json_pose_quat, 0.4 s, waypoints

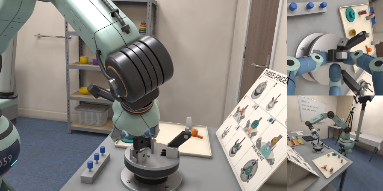R 474 -103 155, -18 73 -66, 70 57 44, 13, tips 0 -17 145, 15 10 145, -7 4 141. Base. Camera 595 -646 372, -18 95 -24, 98 20 4
{"arm": {"position": [0.474, -0.103, 0.155], "rotation": [0.230, -0.315, -0.854, -0.344], "gripper": 0.013, "thumb": [0.000, -0.017, 0.145], "index": [0.015, 0.010, 0.145], "middle": [-0.007, 0.004, 0.141]}, "base": [0.000, 0.000, 0.000]}

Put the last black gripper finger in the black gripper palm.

{"arm": {"position": [0.472, -0.103, 0.151], "rotation": [0.233, -0.315, -0.853, -0.345], "gripper": 0.000, "thumb": [0.000, -0.009, 0.142], "index": [0.009, -0.001, 0.140], "middle": [-0.009, 0.005, 0.143]}}
